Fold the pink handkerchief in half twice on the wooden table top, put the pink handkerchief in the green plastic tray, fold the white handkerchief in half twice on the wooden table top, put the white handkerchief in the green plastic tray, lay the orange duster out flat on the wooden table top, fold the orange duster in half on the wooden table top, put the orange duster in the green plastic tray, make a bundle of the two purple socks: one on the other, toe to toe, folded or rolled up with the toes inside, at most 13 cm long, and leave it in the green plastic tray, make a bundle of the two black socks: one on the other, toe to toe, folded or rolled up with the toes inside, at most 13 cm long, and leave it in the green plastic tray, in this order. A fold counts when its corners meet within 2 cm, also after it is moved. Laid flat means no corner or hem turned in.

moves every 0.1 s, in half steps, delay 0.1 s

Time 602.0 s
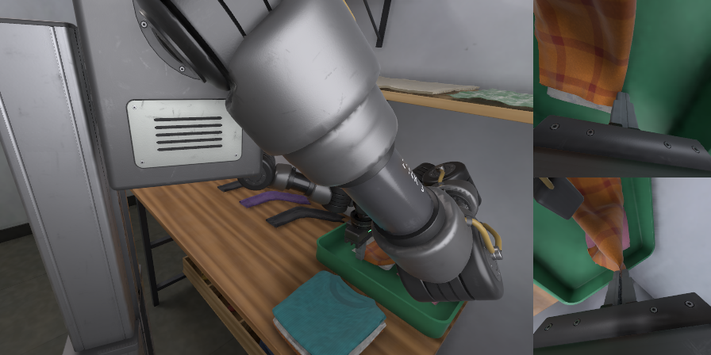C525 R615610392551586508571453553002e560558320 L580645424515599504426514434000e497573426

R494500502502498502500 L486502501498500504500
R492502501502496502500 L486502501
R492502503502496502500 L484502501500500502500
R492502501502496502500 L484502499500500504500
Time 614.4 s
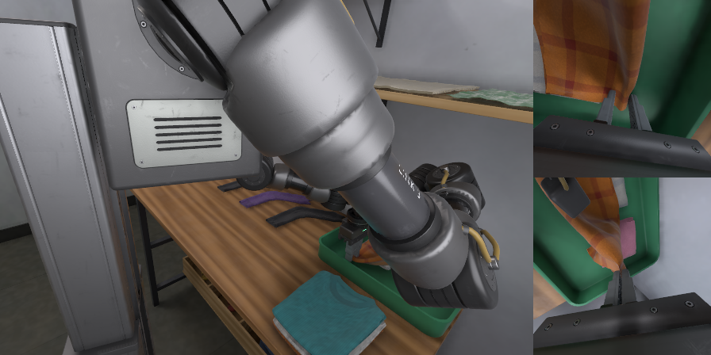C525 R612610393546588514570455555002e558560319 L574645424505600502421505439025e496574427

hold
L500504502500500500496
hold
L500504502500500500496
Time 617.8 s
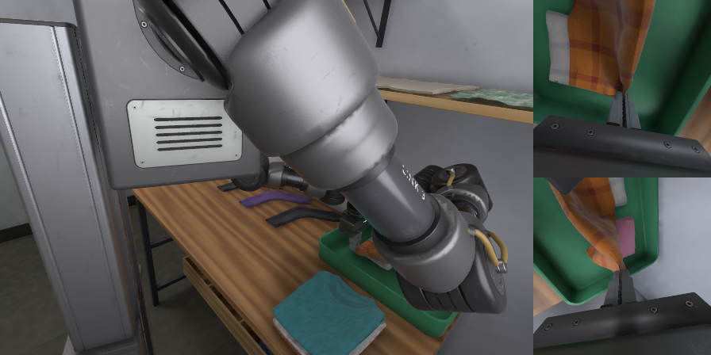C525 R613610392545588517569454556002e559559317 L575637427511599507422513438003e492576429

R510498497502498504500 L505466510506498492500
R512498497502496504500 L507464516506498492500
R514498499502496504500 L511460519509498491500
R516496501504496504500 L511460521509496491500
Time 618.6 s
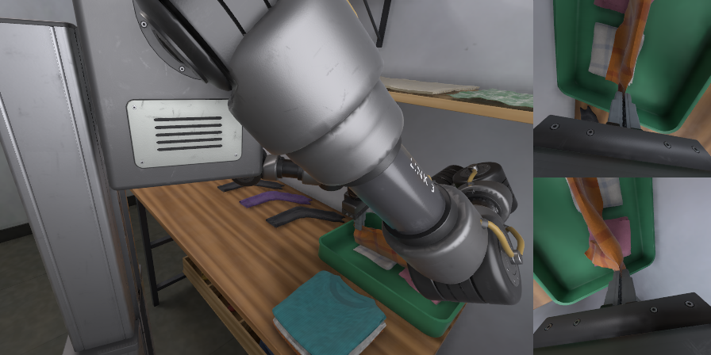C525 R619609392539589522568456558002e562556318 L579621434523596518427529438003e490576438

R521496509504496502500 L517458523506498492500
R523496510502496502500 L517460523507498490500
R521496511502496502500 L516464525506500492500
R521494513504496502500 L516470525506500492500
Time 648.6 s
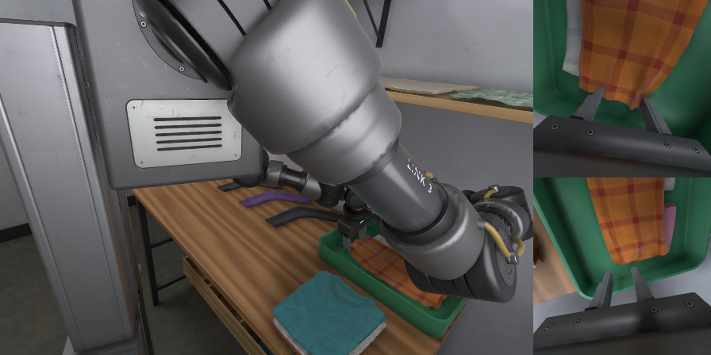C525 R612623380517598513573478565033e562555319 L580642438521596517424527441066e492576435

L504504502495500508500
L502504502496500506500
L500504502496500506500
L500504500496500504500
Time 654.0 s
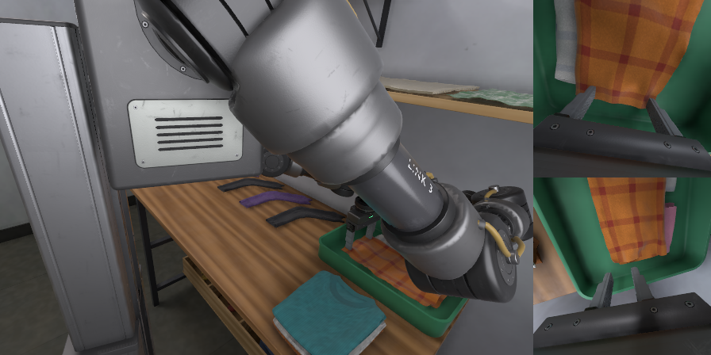C525 R612624380517598513573479565033e562555319 L583641439505600504417506445089e505567434

L484452493507496488500
L484460493507498490500
L486472495504498494500
L492484495
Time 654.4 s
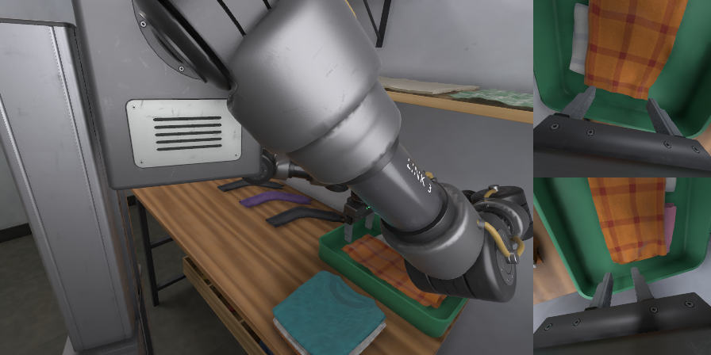C525 R611623380517598513573478565033e562555319 L581632438513599509419516443089e496573435

hold
hold
hold
R500508506500500502496 L490504493502500498478
R501516512500500502487 L481510485504500494460
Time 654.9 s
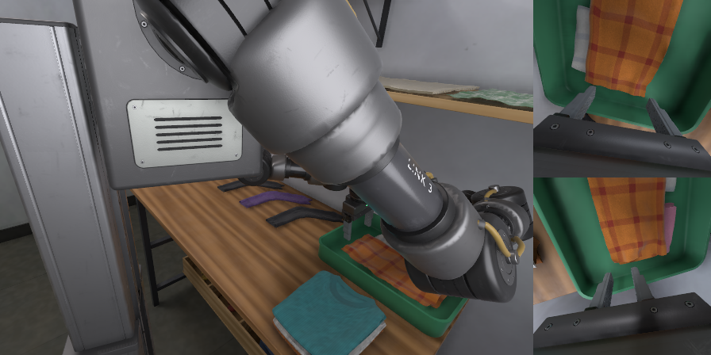C525 R612623380517598513573478565033e562555319 L580630438514599510420517443089e494574435

R501526516 L473522478504502494460
R499534516502500500491 L471530476505504492460
R493542512 L475538480504502494460
R492546507502500500496 L481542487502500496460
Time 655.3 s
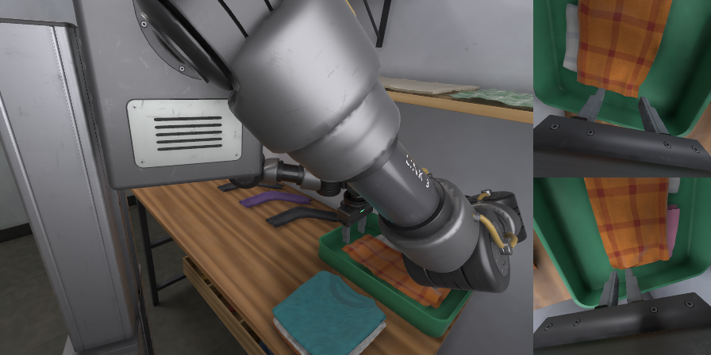C525 R612629383516598513573479565013e562555322 L575633434518598512420522444052e488577436

R490544503 L489540491500500498461e487508489
R492536499 L492532495
R494520498 L496518496
hold
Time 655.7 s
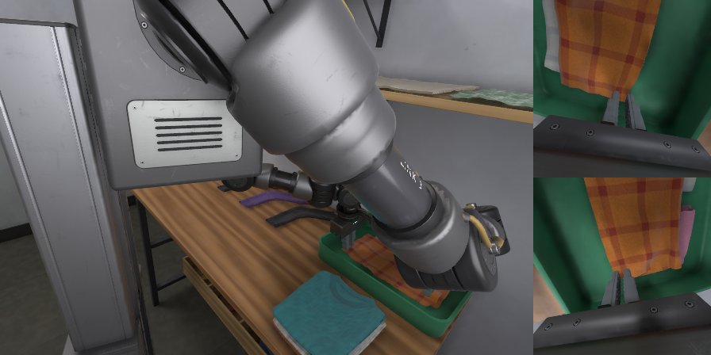C525 R610637384516598514573479565007e560557323 L572641432520597513420524445009e485579435

hold
hold
R500502500
R500506500
R500508502 L502500502
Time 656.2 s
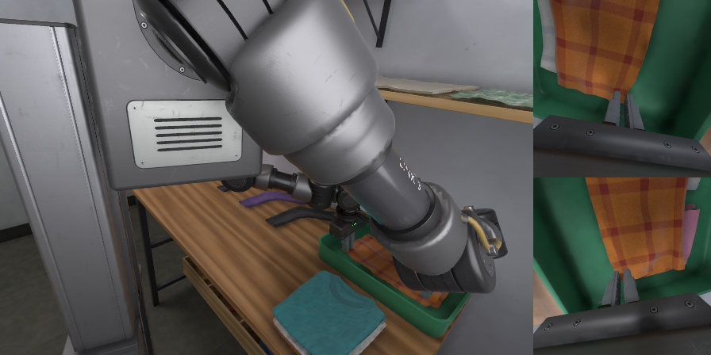C525 R610638383516598514573479565007e560557323 L572642432520597513420524445009e485579434

R500508502502500498500 L502502502
R500510500
R500514498502500498500 L500504500
R502514500 L500506500
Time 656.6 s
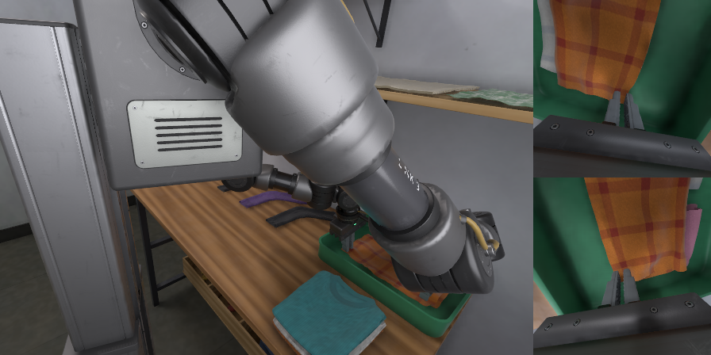C525 R610640384517597515573478564007e559558323 L572642432520597513420524445009e485579434

R500516500502500498500 L500508500
R500516502 L500510500
R500516500500500498500 L500512500
R502510502 L502508502
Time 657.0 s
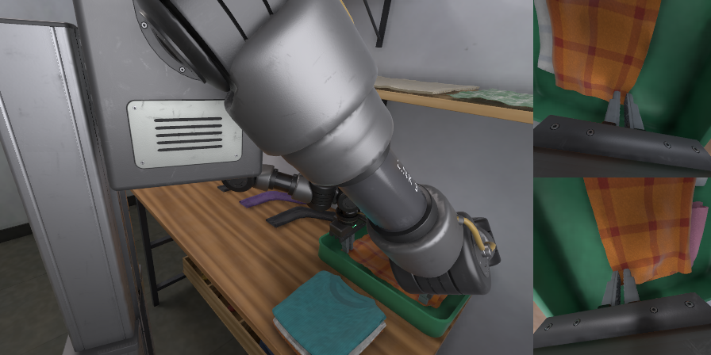C525 R610643384518597516573476564007e559559323 L572644432520597513420524445009e485579434

R504504502 L506504504502500500497
R508504503 L508504506
R510504503 L509504509500500500500
R510502503 L509502509498500500507
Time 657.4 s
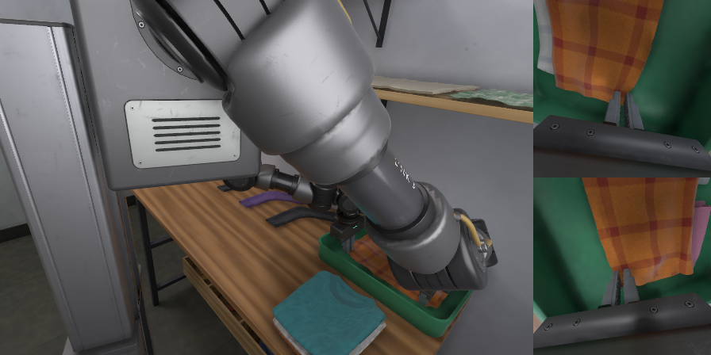C525 R611644384518597516573476564007e559558325 L573644432520597514420524445002e487578434

R508502503 L508502506
hold
hold
hold
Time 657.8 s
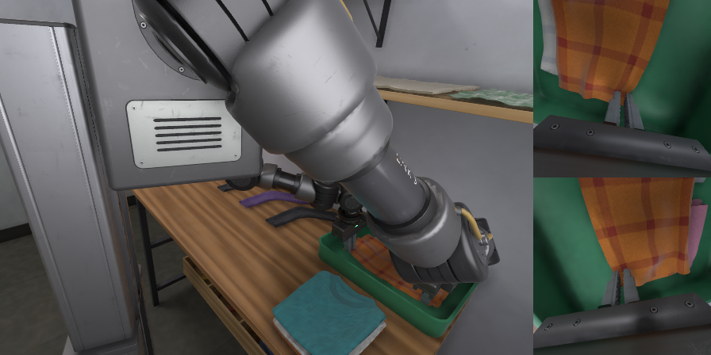C525 R612644384518597516573476564007e559557326 L575644434520597513420524445009e488578434

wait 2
R500502500500500500503 L502502502502500498505
R502502500502500498506 L502502502502500496507
L504500502504500494500
R504502502502500498500 L502502502504500494500
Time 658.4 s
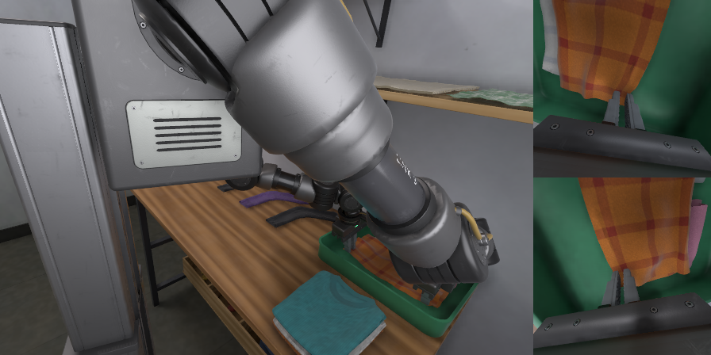C525 R612644385519597517573475564013e559557325 L575644434522597515421526445015e487578435

R504502502 L504502504
R506502500 L506502504502500498500
R506502500 L508502505
R506502498 L506502504
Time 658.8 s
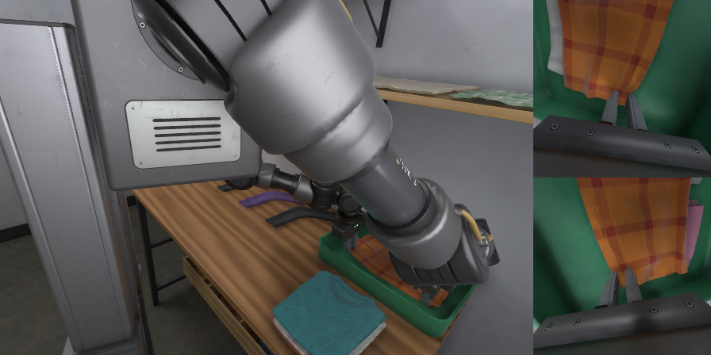C525 R613644385519597517573474564013e559557326 L576644434524596517421529446016e487578436

R506502498 L504502502
R506502496 L504502502
hold
hold
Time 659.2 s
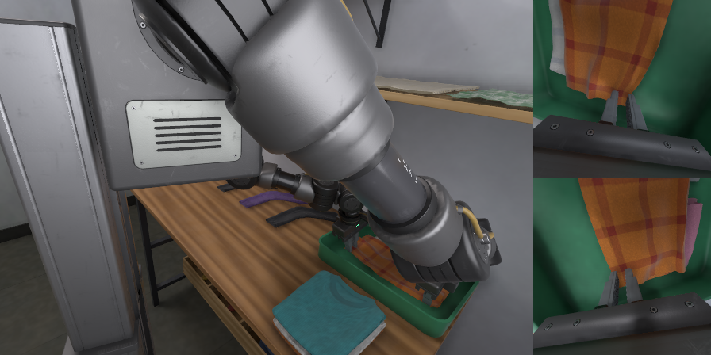C525 R614644384519597517573474564013e560556326 L577644435524596517421529446016e488578436

hold
hold
R502492500 L500492500
R502478500500500500504 L500480500500500500504
R502464500 L500466500
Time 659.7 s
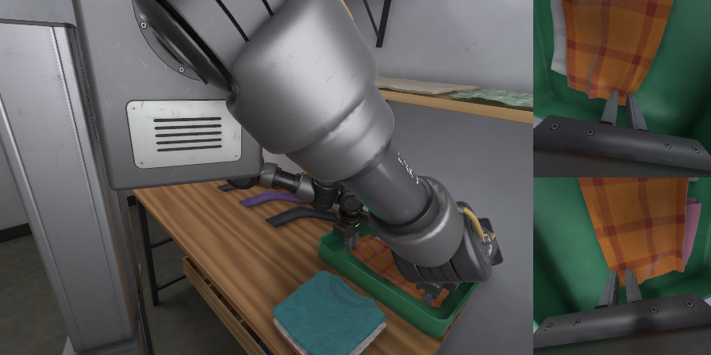C525 R614643384519597517573474564013e560556326 L577643435524596517421529446016e488578436

R498454500500500498510 L498456498500500498508
R494446498 L494446496
R490442497502500498504 L492442494500500498504
R490446497 L491444491
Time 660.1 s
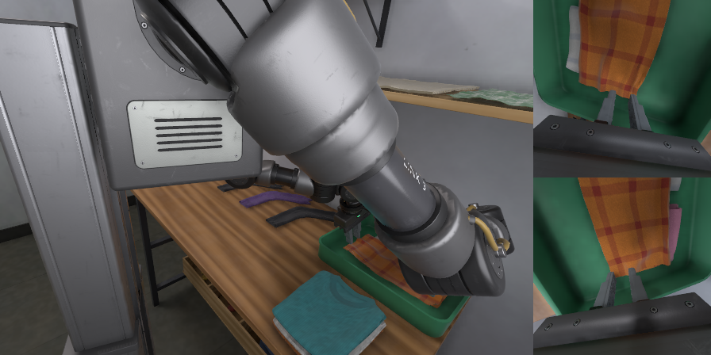C525 R614633384520596517572473564027e561557321 L576634435525595517421530446028e486578438

R490454497500500500503 L489452489502500500503
R490462497500500500500 L489462491
R490470499 L491470491
R494484500 L494482496
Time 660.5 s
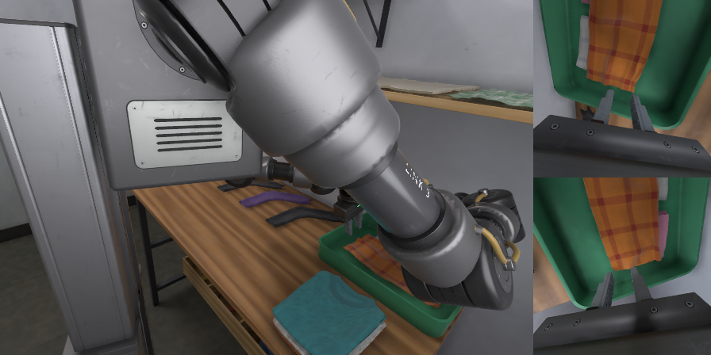C525 R611624384521596518572472563030e561557318 L574624433525595518421531446031e485578440

R498494500
L500500500
hold
hold
R500496498502506500500 L500496498500502500500
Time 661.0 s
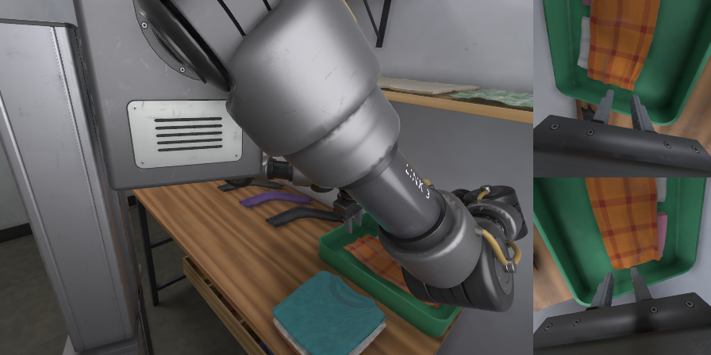C525 R611623384521596518572472563030e561557318 L574623432525595518422531446031e485578441

R500494496502512502500 L500494496500506500500
R498494494502516502500 L502492494500508500500
R498494494502516502500 L503494492500508500500
R499494492504518502500 L502492494500508500500
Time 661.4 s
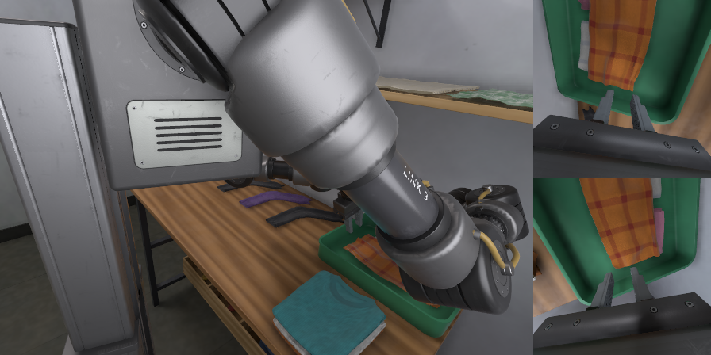C525 R611622383521596518577472557030e560558317 L574622431526595517419531449031e485579440

R501492492504518502503 L500492494500508502500
R501492492504520502500 L501492492500510502500
R501490492504522502500 L503490490500510502503
R499490492504524502500 L503490492500510500500
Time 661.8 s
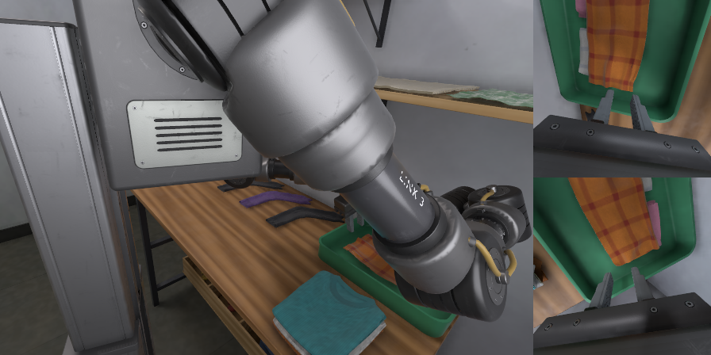C525 R611620381522596518585472545033e559559317 L574620430526595515416530454031e485579439

R499488492504526502500 L503488492500512500500
R499488490504528504500 L503490490500512502500
R499488488504530504503 L503488490500514502500
R501488488504530504500 L505486488498514502500
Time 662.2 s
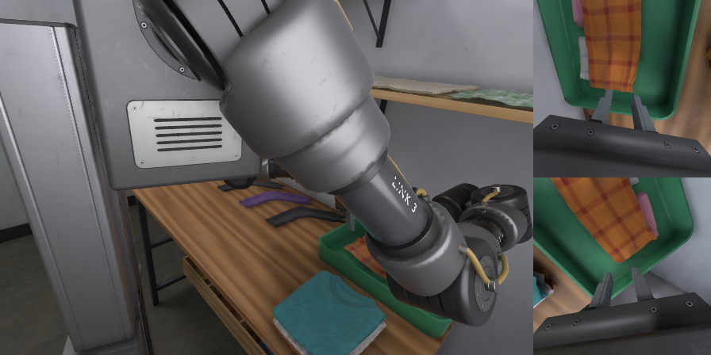C525 R611618379523596516592473528036e557561317 L575618428526596513412529461034e486579438

R501488488506532504500 L503486488498514502500
R499486488506534504500 L503486486500516502503
R499484486506536504503 L503486488500516502500
R499482488506538504500e474516526 L505484486500518502500
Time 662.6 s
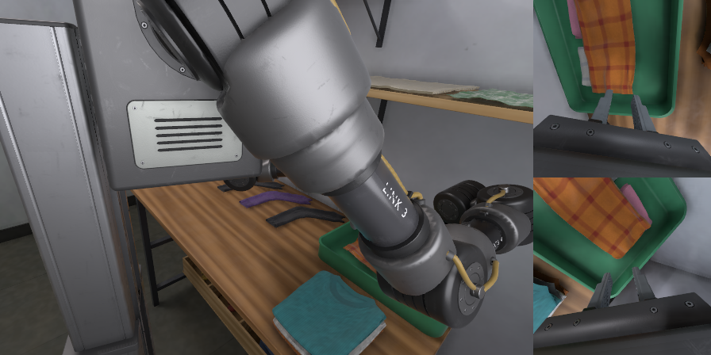C525 R611615377524596515597475505039e555563319 L576615425526596509408528471034e486579435

R499484488506540504500e459524539 L505484486500518502504
R499486486506540504500e451526545 L505482486500518502500
R499484486506540504503e453524543 L503482486500518502500
R499482486506540504500e455520539 L505482486500518502500
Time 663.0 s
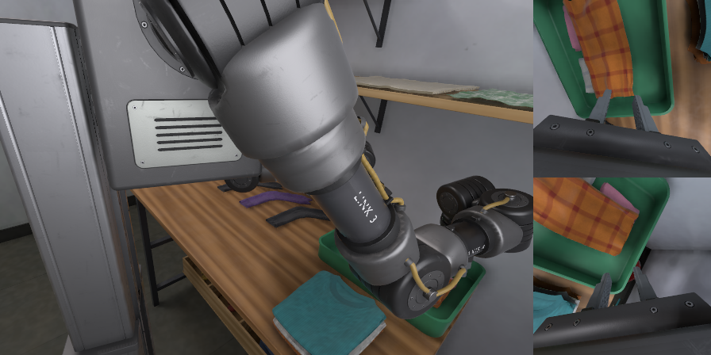C525 R611612374524596513595479477042e548567325 L577612423526597506405526482038e488578432

R499484484506542504500e458516529 L505484484500518502500
R499482484506540504500e469512522 L505482486500518502500
R499484486506538504500 L503484486500518502503
R501488492504524502500 L503490490
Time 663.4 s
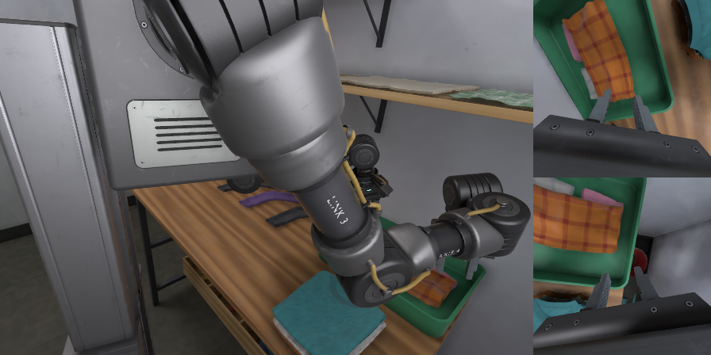C525 R611608371524597510586484451042e540570332 L578608420525597503403525495038e490577428

hold
R500500498500502500503 L500500500e501500508
R500496496502512502500 L500494496500506500500e504498504
R499490490504524502500 L503488492500512502500
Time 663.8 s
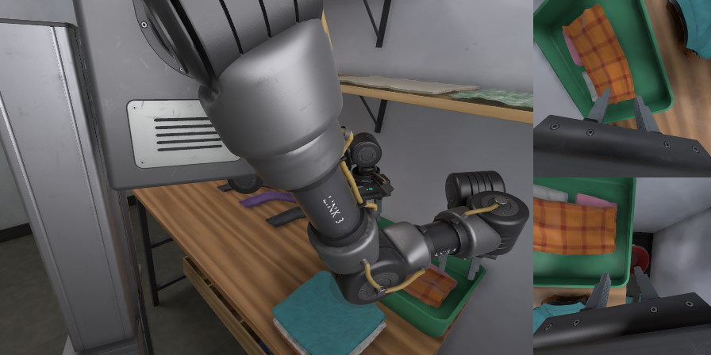C525 R611607370524597510581486443045e539570333 L578608419524597502403524498041e490577427

R499490492504522502500 L503488492500510502500
R498496496502512502500
R500498500 L500500498500502500500e501500508
R500496498502508500500 L502498496500504500500
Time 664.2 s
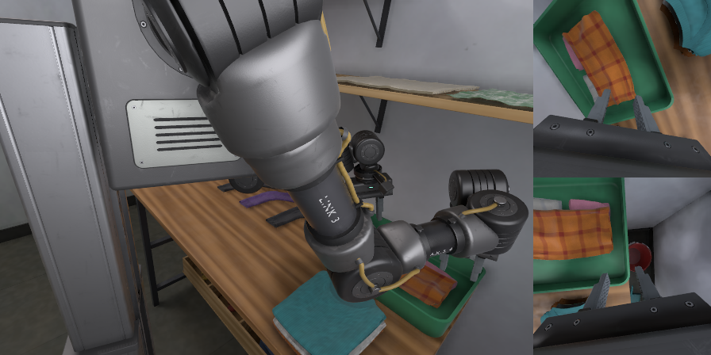C525 R611606369523597509574489433045e538571334 L578606418523597500403523503041e492576426

R500490494504520502500 L502492494500510500500
R499490492504522502500 L501490492500510500500
hold
R500498498500504500500 L500498498e506498506
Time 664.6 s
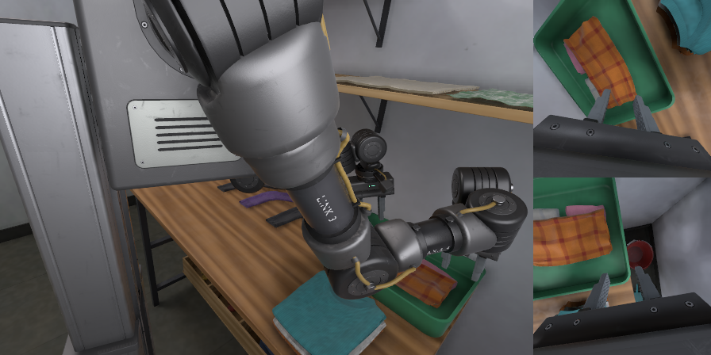C525 R611604368523597508566491425045e537571336 L578605417523597499403523509041e492576426

R500498498500506500503 L502498498500502502503e508496506
R500494494502516502500 L502494496500508502500e508494501
R501490492504524502504 L503490492500512502500
R501486490504528504500 L503486490500512500500
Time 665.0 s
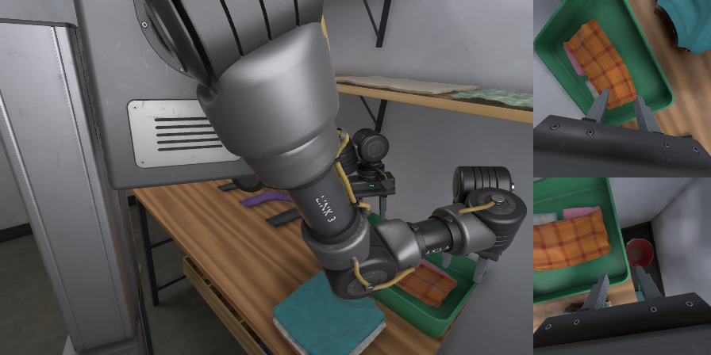C525 R611604367522597508560492421049e536571336 L579604416522597498403522512044e494575427

R499490490504522502500 L503490490500510500500
R498494496502512502500 L500494494
Le508498506
R500498500500504500500 L500498500500502502500
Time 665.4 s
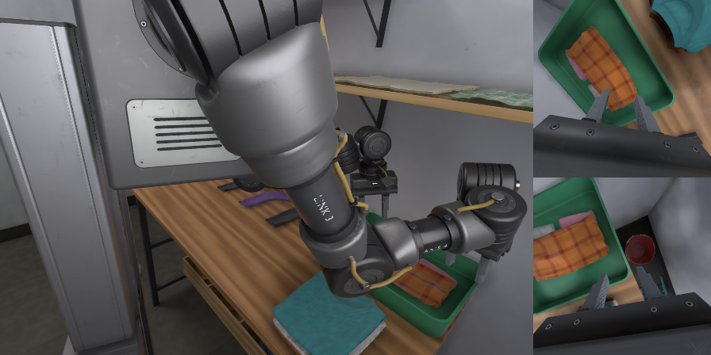C525 R610602365522597507550495413049e536571337 L579602414522597497404522518044e495574426

R500496496502510500500 L502496498500504502500
R500492494504518502500 L502492494500508502500
R501492492504520502500 L501492492500510500500
R501492492504520502503 L501492492500510500500
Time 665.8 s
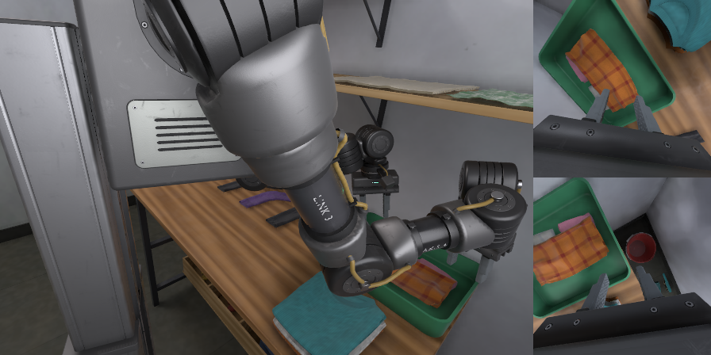C525 R611601365521598506542497409049e536571337 L580601414521598496405521521044e496574426

R499492492502518502500 L500492494500508500500
R498492494502518502500 L502492494500508502500
R500494496502516502500 L502492494500506502500e510494503
R500494496502514502500 L502494494500506500500e510494505
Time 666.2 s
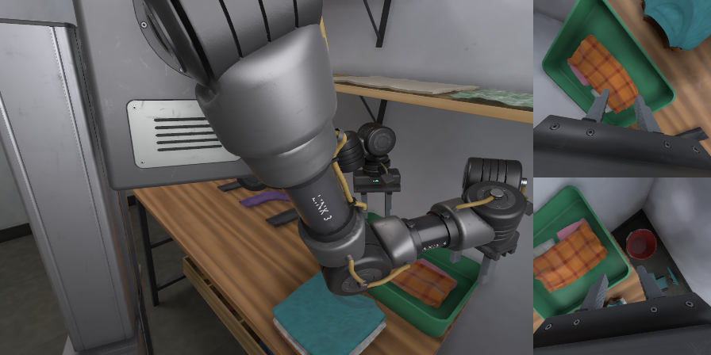C525 R610600363521598506530499405052e535571337 L580600412520598495406521527044e497573425

R500496496 L500496498500504500500
L500500500
hold
hold
hold
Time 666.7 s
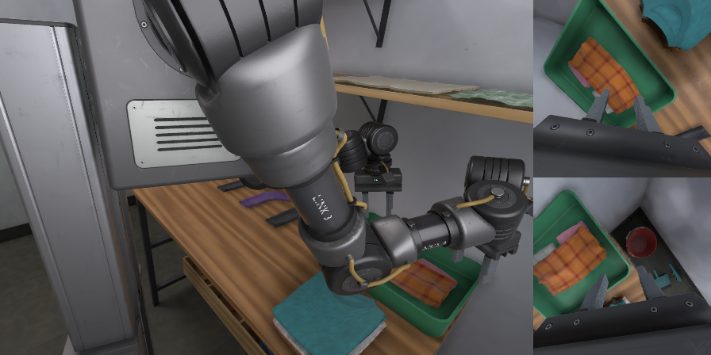C525 R611599363520598505526500403052e535571337 L580599412520598494407521529044e498572425

hold
Le505496510
Le511494515
Le515492517
Le513492515
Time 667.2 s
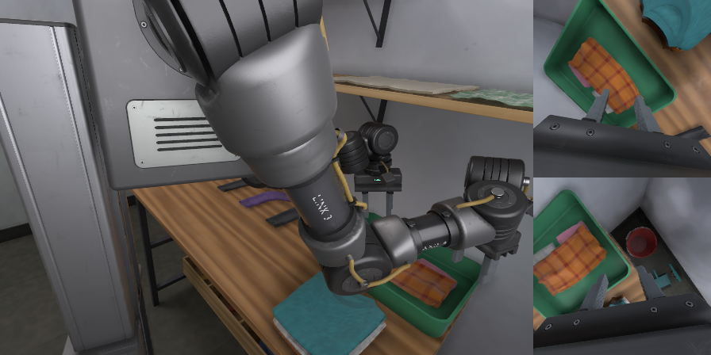C525 R611599363520598505526500403052e535571337 L580599412520598494407521529044e499572427

hold
hold
hold
hold
B500500504
